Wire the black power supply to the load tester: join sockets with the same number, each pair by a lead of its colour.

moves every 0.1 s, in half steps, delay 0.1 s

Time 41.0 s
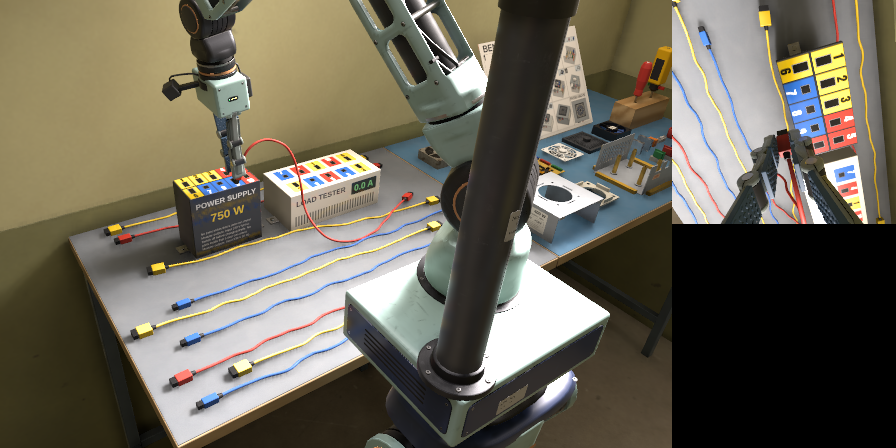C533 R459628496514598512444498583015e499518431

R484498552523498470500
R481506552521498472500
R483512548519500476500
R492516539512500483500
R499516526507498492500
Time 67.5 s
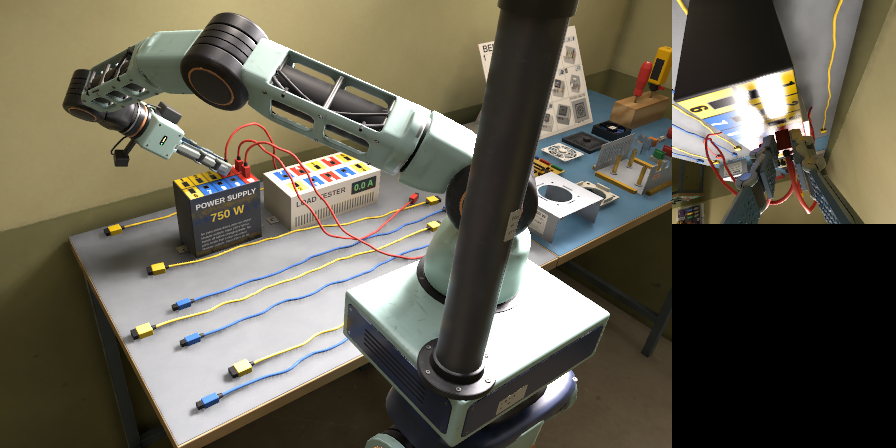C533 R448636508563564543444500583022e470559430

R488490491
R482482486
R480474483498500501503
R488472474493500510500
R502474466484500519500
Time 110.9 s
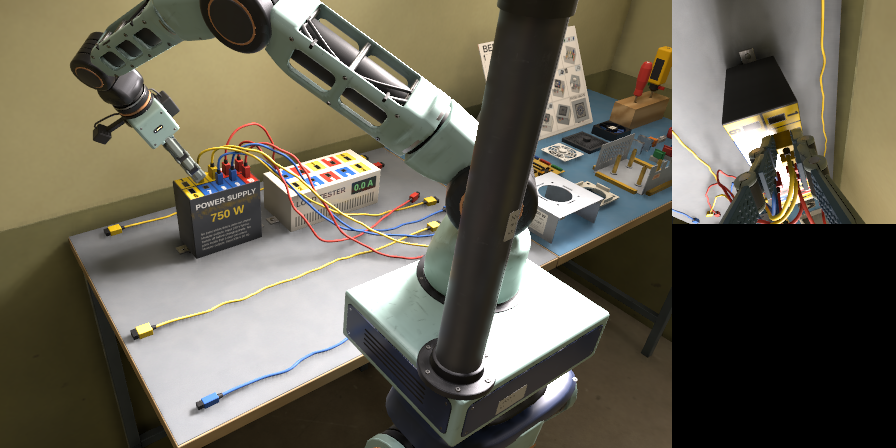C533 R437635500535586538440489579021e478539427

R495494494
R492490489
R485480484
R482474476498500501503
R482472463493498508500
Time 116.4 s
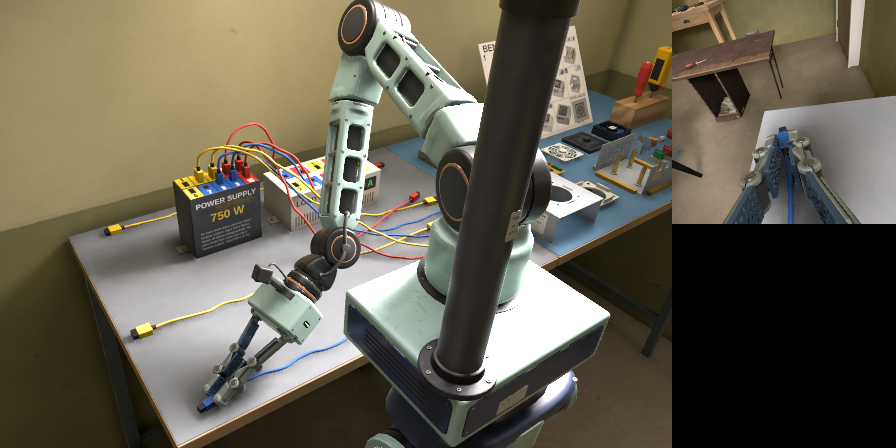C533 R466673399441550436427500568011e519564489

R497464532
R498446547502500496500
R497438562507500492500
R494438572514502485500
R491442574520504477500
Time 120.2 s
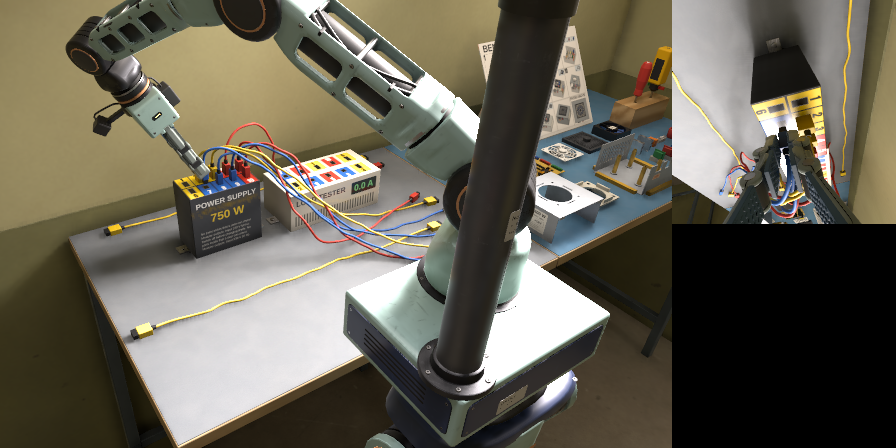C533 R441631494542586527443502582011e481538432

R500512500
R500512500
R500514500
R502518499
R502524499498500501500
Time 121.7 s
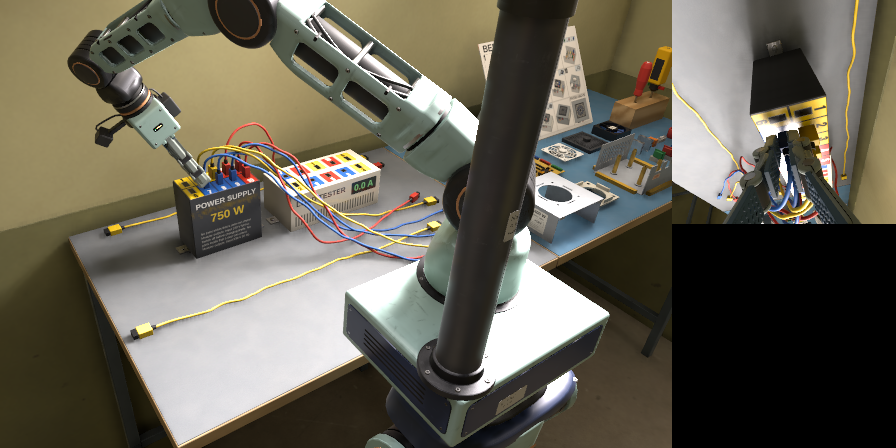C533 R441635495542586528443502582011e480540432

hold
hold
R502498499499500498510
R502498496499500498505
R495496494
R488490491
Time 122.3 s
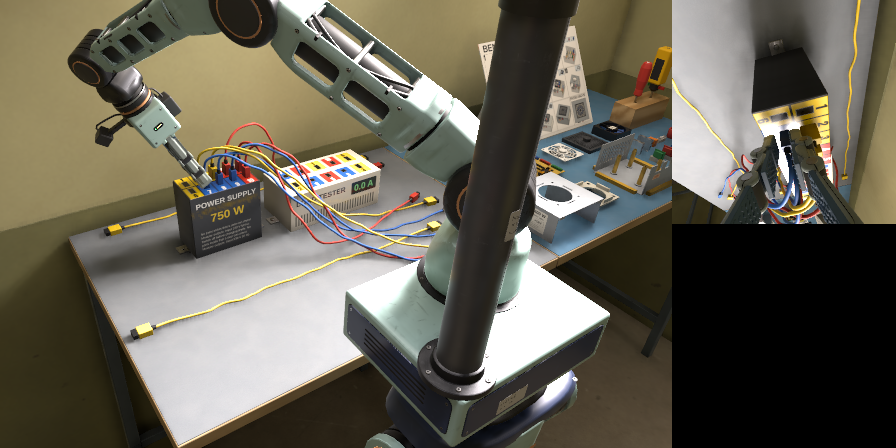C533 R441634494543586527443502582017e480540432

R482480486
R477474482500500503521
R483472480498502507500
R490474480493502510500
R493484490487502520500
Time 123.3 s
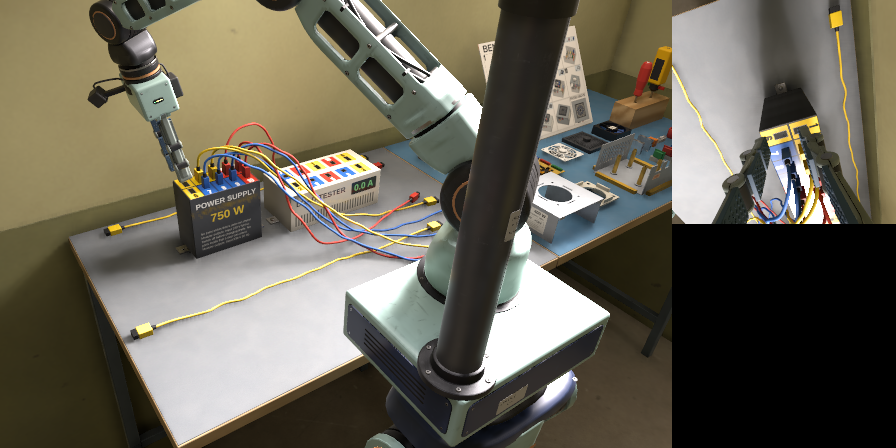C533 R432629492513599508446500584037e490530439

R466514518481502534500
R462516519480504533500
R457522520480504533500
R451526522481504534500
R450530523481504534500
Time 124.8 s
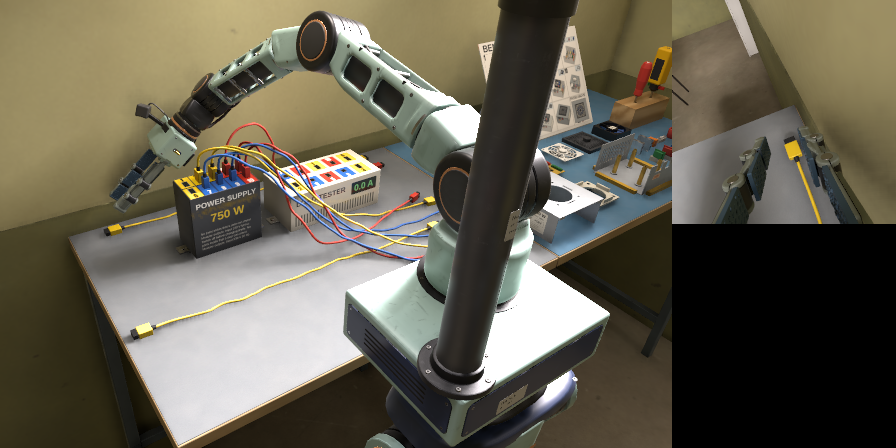C533 R397661507433566466455500589037e502572482

R493542500
R497522500
R499508498500500500500
hold
hold
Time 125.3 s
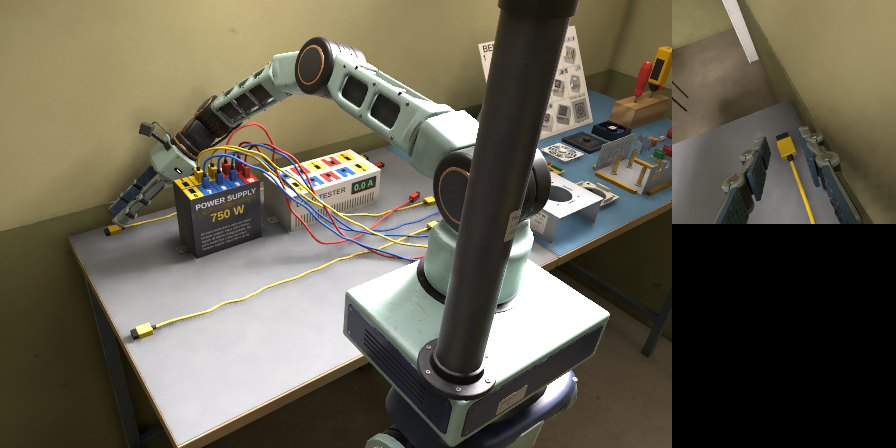C533 R396667507431564466455500589037e502578483

R496510495500498500496
R492522493
R495528494
R499524498
R500518500
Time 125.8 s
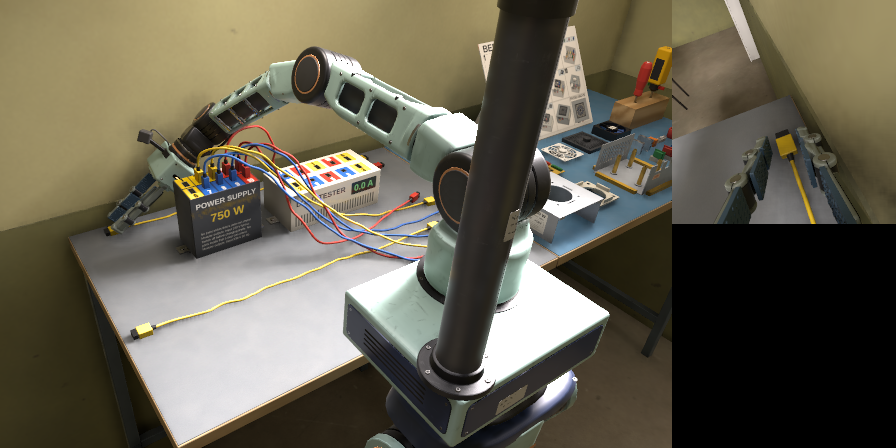C533 R395671507432564465454500589033e500583482

R500516500
hold
hold
hold
R500506500502500499490
R500506500502500499490
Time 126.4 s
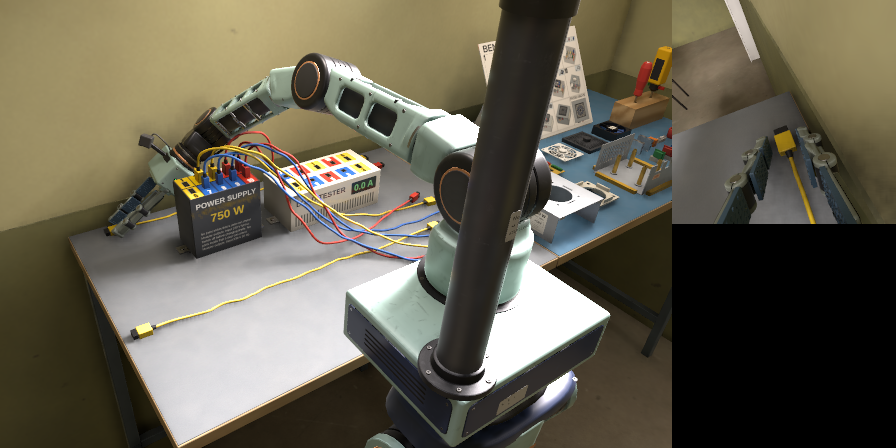C533 R395673506432564465454500589033e500584482

R500506500500500500490
R498506504500500500473
hold
hold
hold
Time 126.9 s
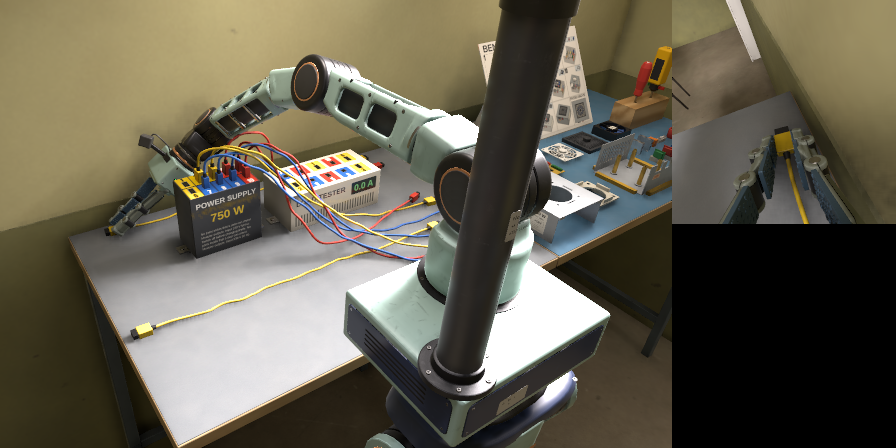C533 R395673506432564464454500589020e500585482

R501504502
hold
hold
R508482504505500494500
R516458505509500486500
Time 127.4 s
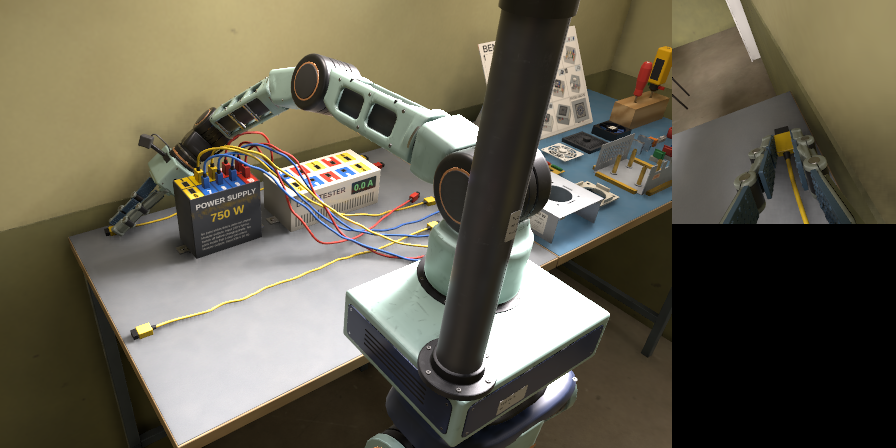C533 R395672506433565465454500589020e500582482

R525438506514498479500
R532436506517498472500
R536434505519498468500
R539434505519498468500
R541434504519496468500
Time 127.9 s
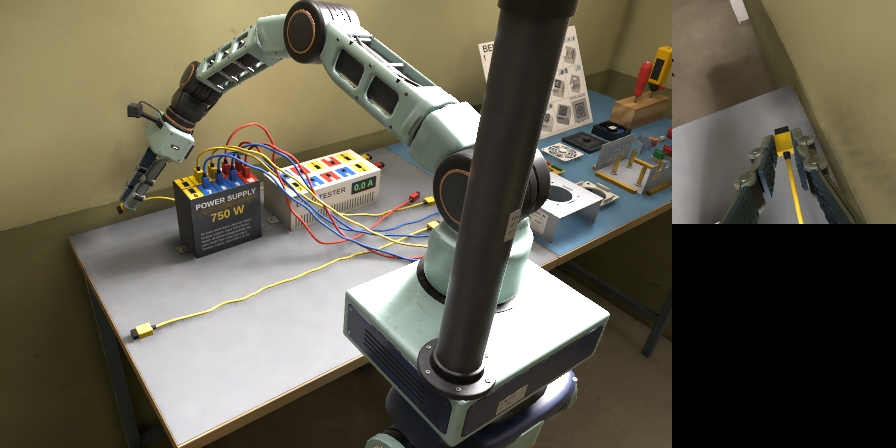C533 R404655508451584476453497588020e497557473

R542434503519496468500e487436452
R544436499519498468500
R544438499519498468500
R542444496517498467500
R538448494517498467500
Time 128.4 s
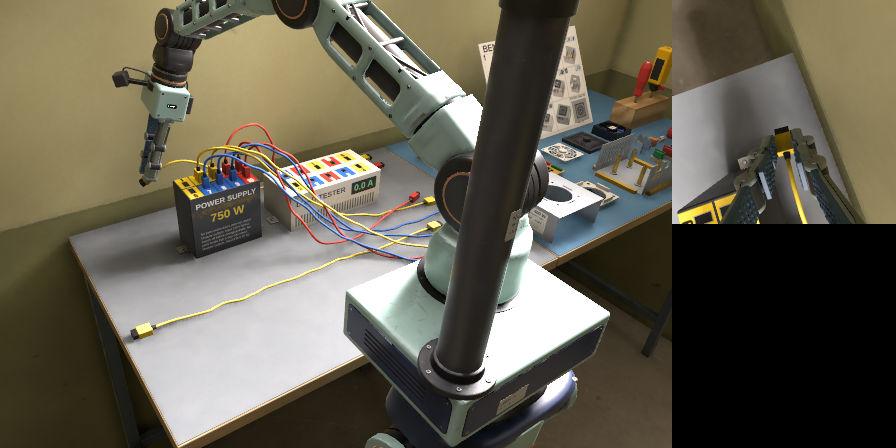C533 R415639509475596490450496587020e495543462

R536454491520498467500
R534458489520496467500
R531468484519496468500
R525472484519498468500
R521480482519498468500
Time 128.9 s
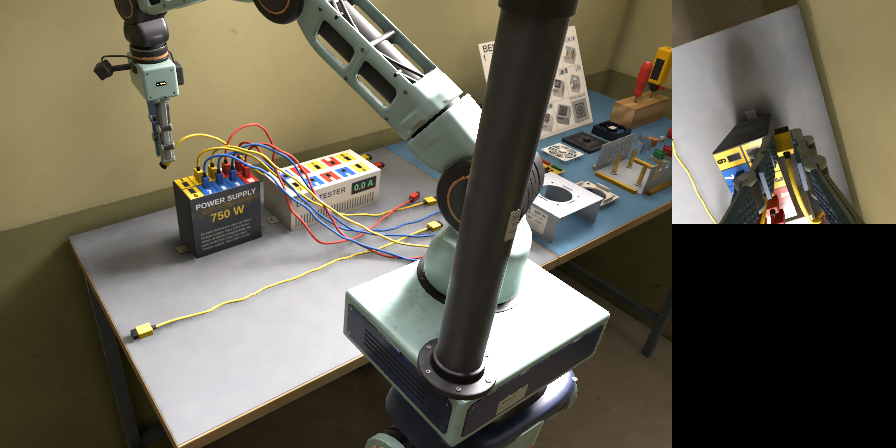C533 R424627506503600507447496585020e489537449

R519486478519498468500
R514494479520498467500
R512498479520498467500
R509506478519498468500
R507510480519498468500
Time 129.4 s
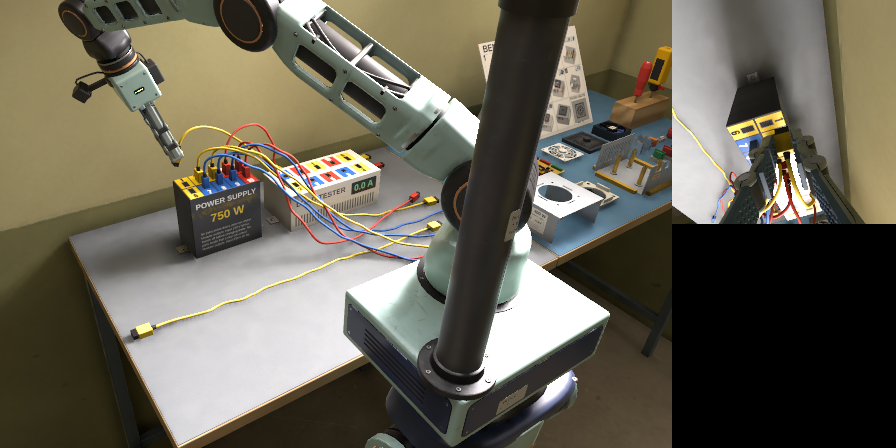C533 R428625500534590526444497583020e478545437

R506518481520498470500
R506526481518498471500
R508528487512500479500
R510526497507500490500
hold
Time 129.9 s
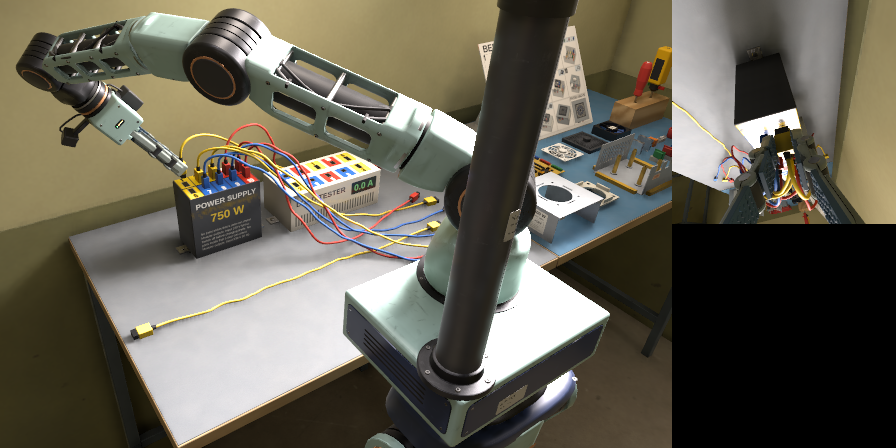C533 R430631496552577537443498582020e470558431

R503504500
hold
hold
hold
R499506498
R498510497499498498500
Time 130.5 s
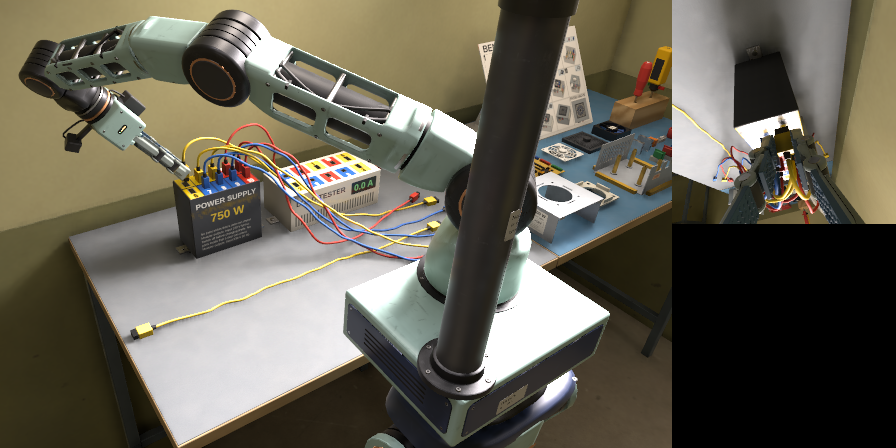C533 R430631496552577538443498582020e470558431

R496512498
R497510500
R500510500
R503510500
R500510500
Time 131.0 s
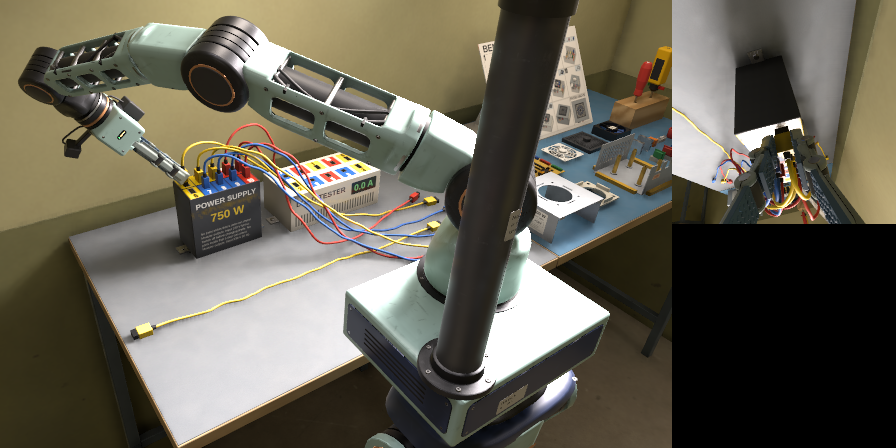C533 R430634496552576538442499582020e470560431

R500512500
R500514500
hold
R501514502498500501500
hold
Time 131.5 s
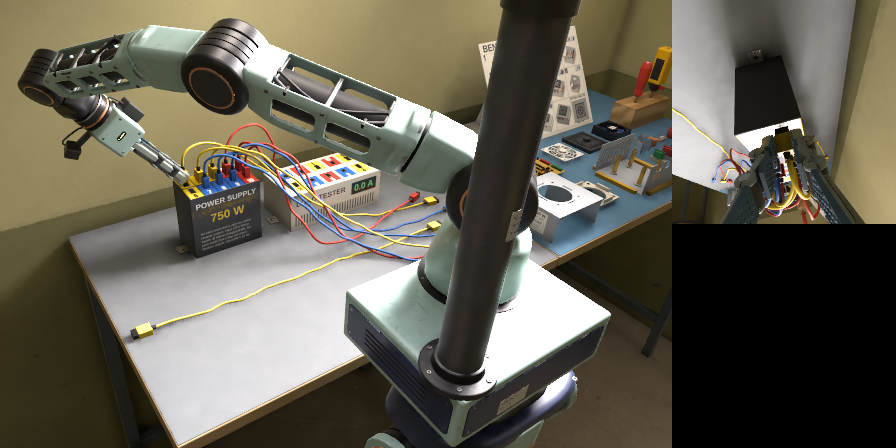C533 R430634496552576538442498582020e469561431

hold
R500502500
R500492500
R499490498500500500500
R498494497
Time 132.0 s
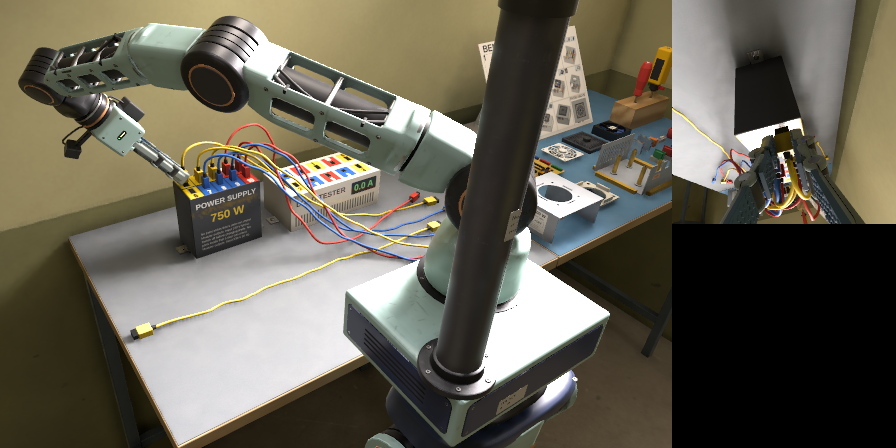C533 R430634496552577538442499582020e470560431

R498502497
R500508500
R500510500
R500510500
R500510500
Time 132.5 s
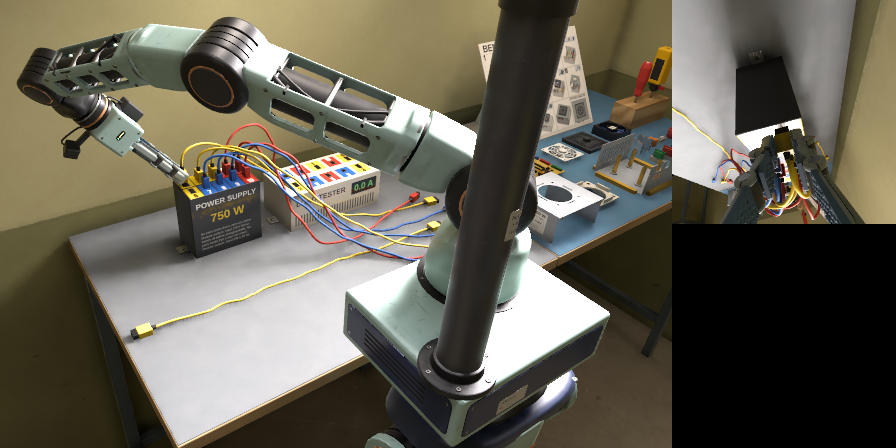C533 R430634495552576538442498582020e469561431

R500512500
R500514500
hold
hold
R500502500
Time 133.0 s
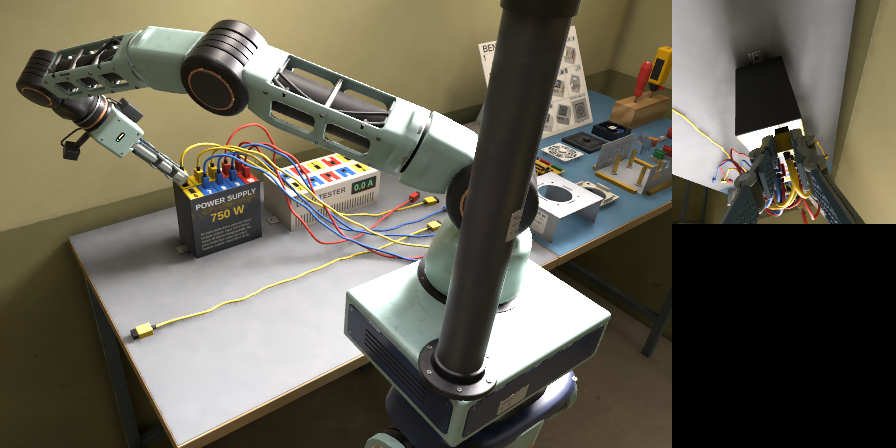C533 R430634495552576539442498582020e469561431

R500492500
R502490503
R505494504
R505502504
R501506502
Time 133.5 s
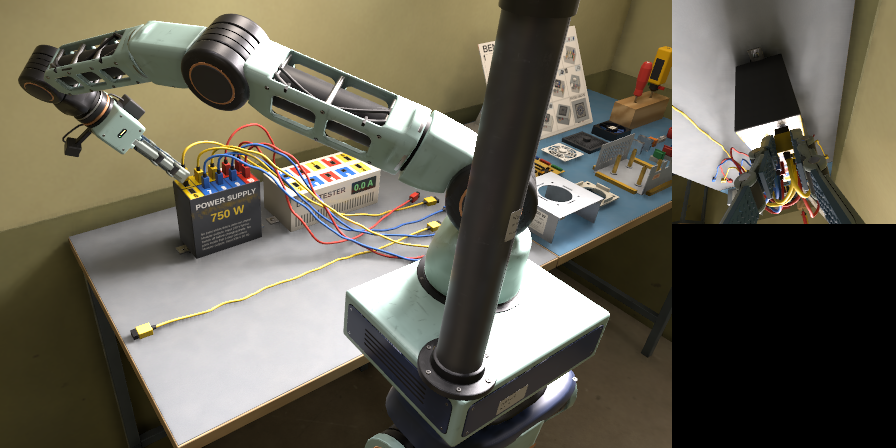C533 R430633496552576538442499582020e470559431

R500508500
R500510500
R500510500
R500512500
hold
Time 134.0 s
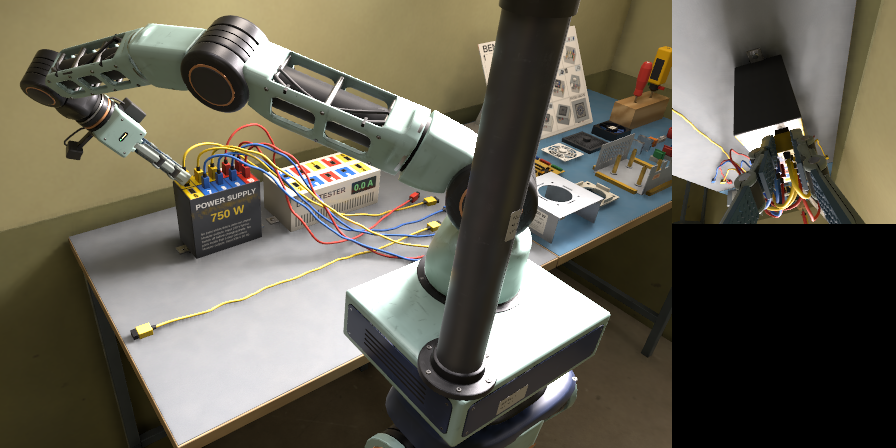C533 R430634496552576538442498582020e470560431

hold
R500518500
R500524500498500501500
R500530500497500502500
R500534500
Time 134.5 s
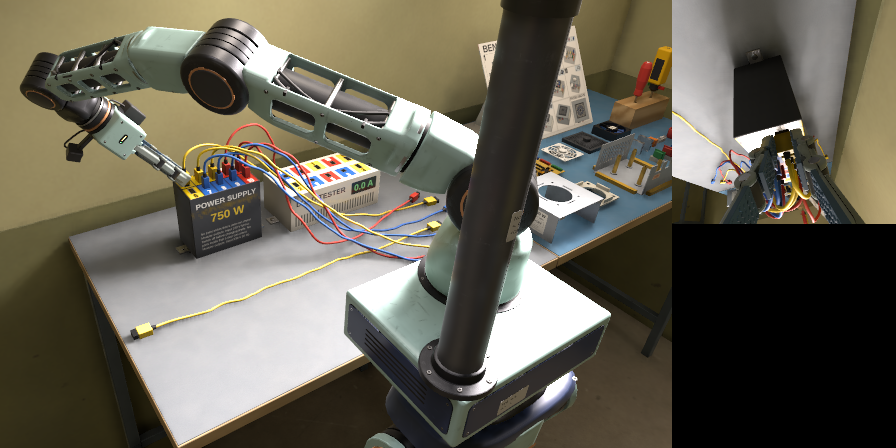C533 R430635496552576539442497582020e469561431

R501534502
R500524500
R500514500
R500502500497500500500
R500498500499500498500
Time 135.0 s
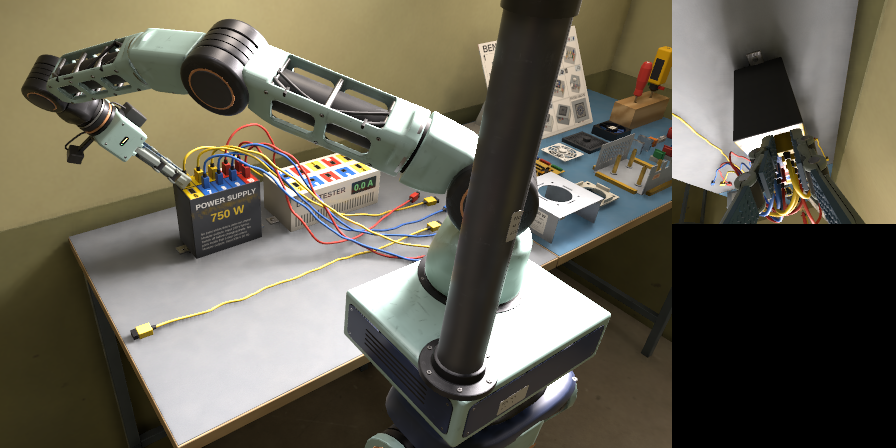C533 R430636496552576539442498582020e469561431

R500496500
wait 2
R500498500500500500510
R499498498500500500507
R496494495
R490490490
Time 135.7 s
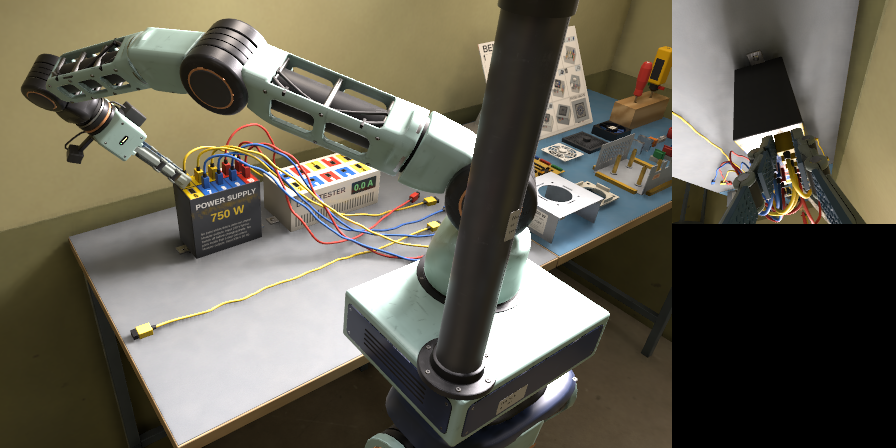C533 R430636496552576538442499582027e469561431

R482482486
R478476481498500501507
R489470476493500510500
R503466470486500521500
R516466468481500527500
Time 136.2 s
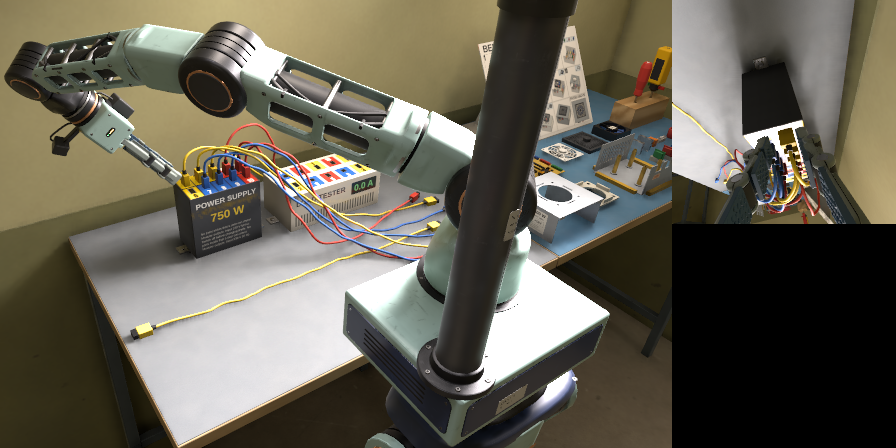C533 R426630491548580535442499582034e472553429

R523476468479500528500
R527482467479500531500
R531484464479502531500
R533488460477502530500
R530494460477500530500
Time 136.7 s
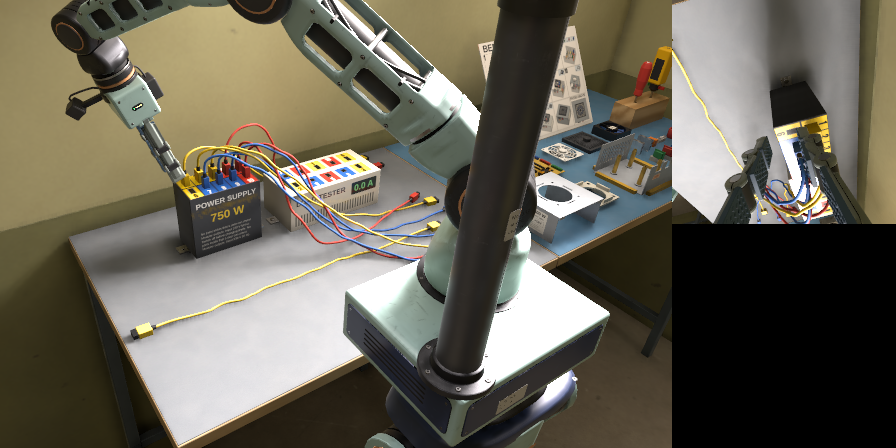C533 R433624483525594521443497582034e486529427

R527500457477500530500
R529504455479500528500
R525510454477500530500
R519514453477500530500
R517522452477500530500
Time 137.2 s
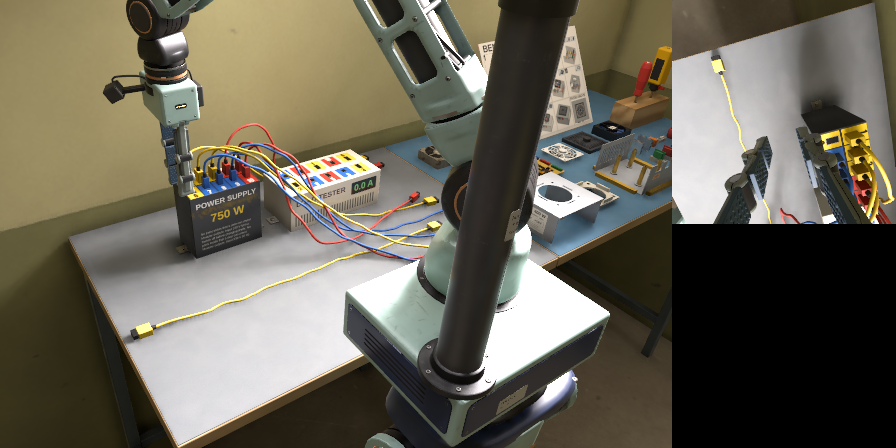C533 R440625469494600499444498583034e509510429

R513528450477500530500
R508532451477500530500
R504536452477500530500
R500542450477500530500
R495548451477500530500
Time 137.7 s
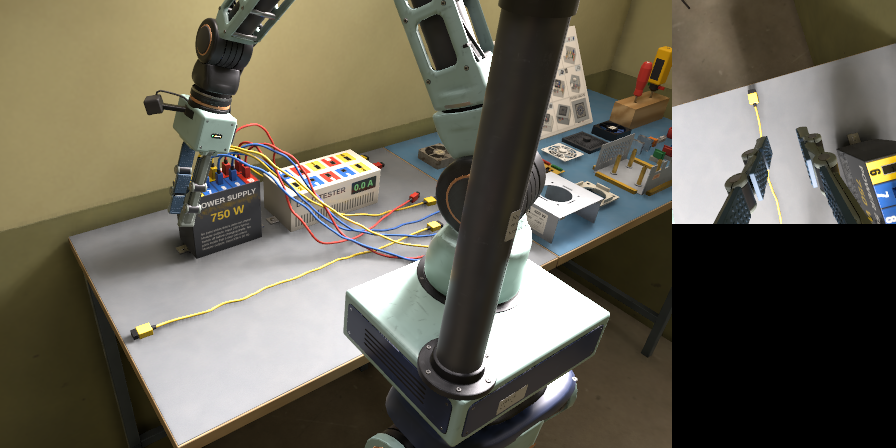C533 R443634456466592480444498583034e519508437

R491552454477500530500
R487554457477500530500e516550608
R483556458477500530500
R480556460477500532500
R478558461477500532500
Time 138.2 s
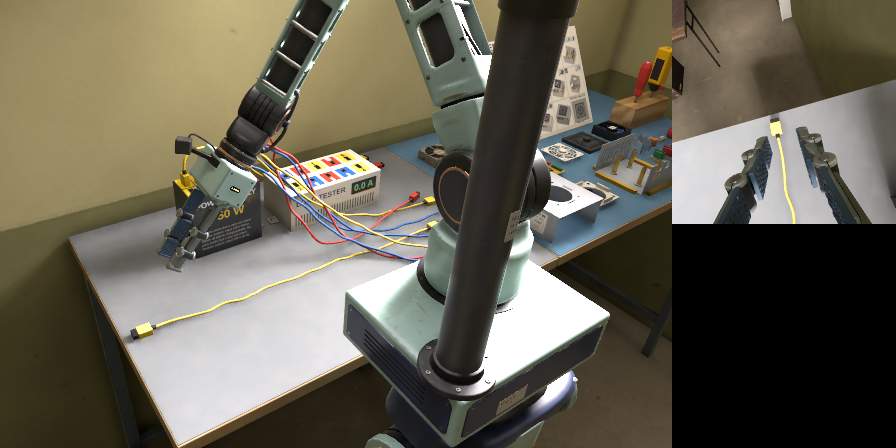C533 R440647445446576465445499583034e522518458

R477560467479502531500
R475560471481500527500
R476556475484500522500e487612560
R484548482491500514500
R490534490
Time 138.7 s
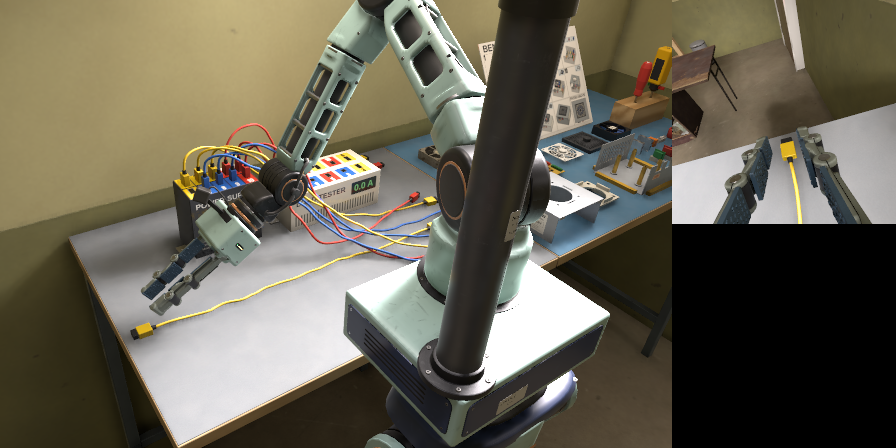C533 R434662436429553453445500584034e525550486

R495518496
hold
hold
hold
R503510500500498500496
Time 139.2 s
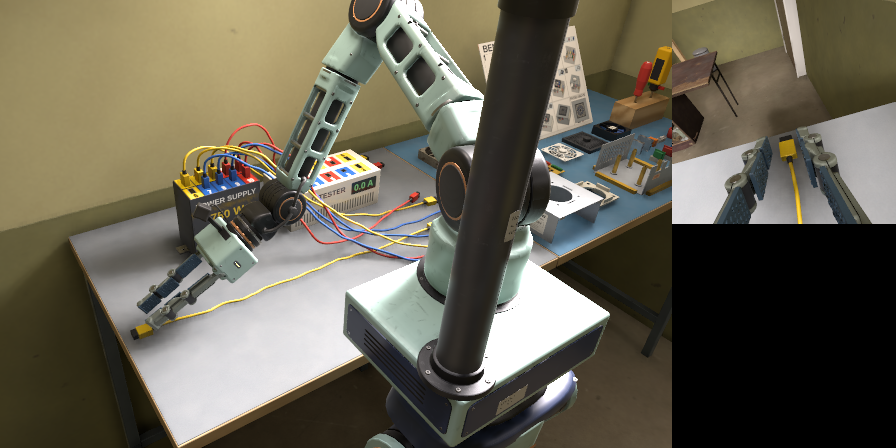C533 R433667435427550453445500584034e523556488

R503520500
R500524500
R498522501
R500518500
R500514500
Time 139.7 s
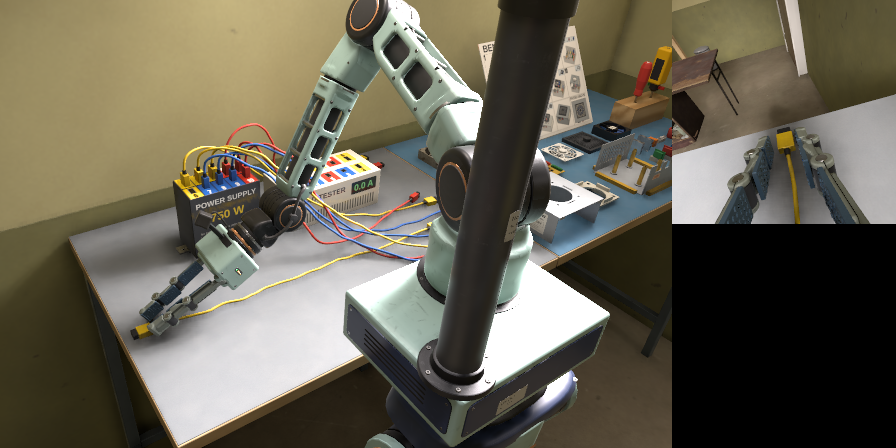C533 R433672435428550452445500583030e522561489

R500508500
hold
hold
R497502500
R497500500
R497502500
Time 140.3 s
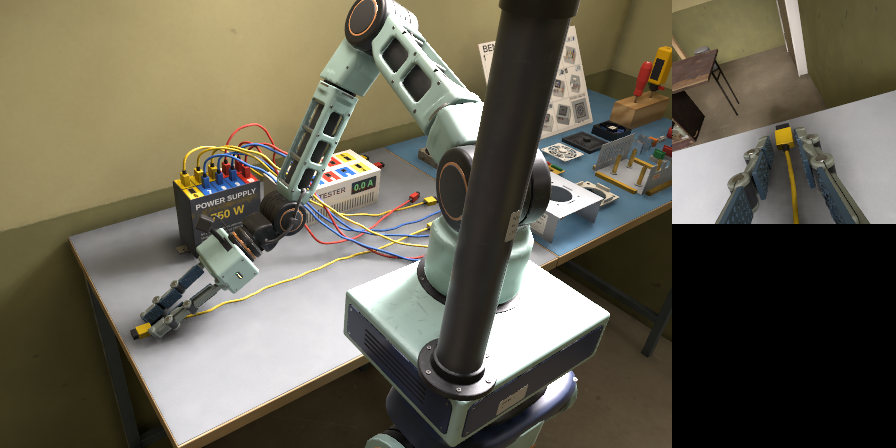C533 R433673435428550452444500583030e521562489

R497504500
R497504500500500500470
hold
hold
R497504502
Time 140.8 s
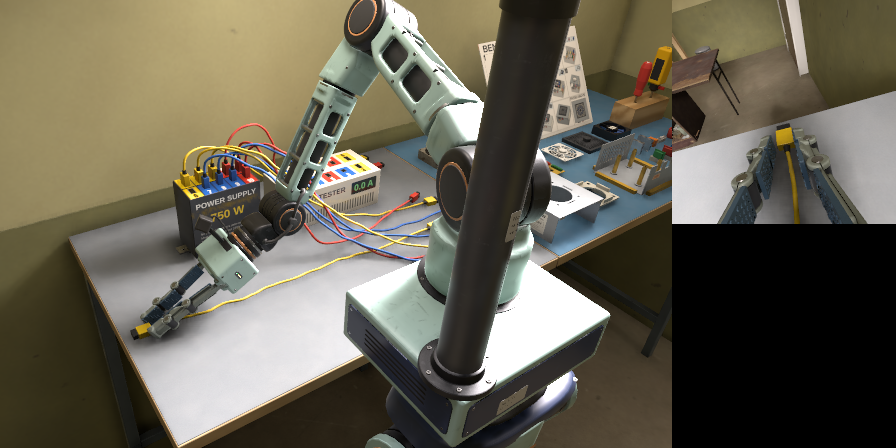C533 R433673434428550451444500583020e521562489

hold
hold
hold
hold
R504482509505500494500
